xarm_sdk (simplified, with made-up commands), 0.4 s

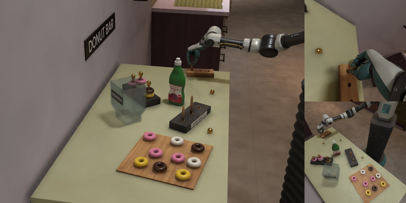R 461 -735 76, 3 -3 -100, 69 -72 5, 3, tips 15 38 124, 24 58 125, 6 55 125, -10 40 63, -21 39 57. Base. Camera 1190 1389 935, -20 -87 -45, -98 22 1
arm.set_servo_cartesian([460.8, -735.2, 75.5, 177.4, -0.1, 43.7])
arm.set_gripper_position(29)
arm.move_thumb(15.4, 38.1, 123.9)
arm.move_index(23.9, 57.9, 125.3)
arm.move_middle(6.3, 54.8, 124.8)
arm.move_ring(-10.0, 40.2, 63.0)
arm.move_little(-21.1, 39.1, 56.9)
base.move(0.0, 0.0, 0.0)

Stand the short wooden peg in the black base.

arm.set_servo_cartesian([463.0, -697.5, 128.9, 177.4, -0.1, 46.0])
arm.set_gripper_position(0)
arm.move_thumb(16.1, 43.0, 122.3)
arm.move_index(23.1, 53.6, 124.1)
arm.move_middle(6.3, 51.6, 123.8)
arm.move_ring(-10.0, 41.2, 59.3)
arm.move_little(-21.1, 40.7, 53.5)
base.move(0.2, 0.1, 0.0)
